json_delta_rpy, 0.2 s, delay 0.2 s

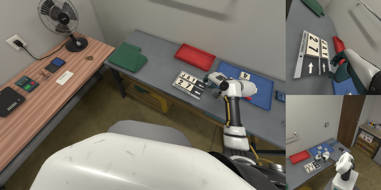R 515 -342 82, 26 -10 -96, 82 55 17, 23, tips 15 26 124, 23 64 125, 6 65 125, -10 40 66, -21 39 59. Base. Head 10 62. Camera 67 7 683, 44 8 -89, 17 -98 -1

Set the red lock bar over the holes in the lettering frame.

{"arm": {"position": {"x": 1.2, "y": -27.4, "z": 0.0}, "rotation": {"roll": 1.1, "pitch": 1.4, "yaw": -7.6}, "grip": 0.23, "thumb": {"thumb_x": -1.0, "thumb_y": -9.1, "thumb_z": 3.5}, "index": {"index_x": 0.3, "index_y": 5.3, "index_z": 1.8}, "middle": {"middle_x": 0.0, "middle_y": 5.7, "middle_z": 1.8}, "ring": {"ring_x": 0.0, "ring_y": 0.0, "ring_z": 1.0}, "little": {"little_x": 0.0, "little_y": -0.1, "little_z": 1.1}}}
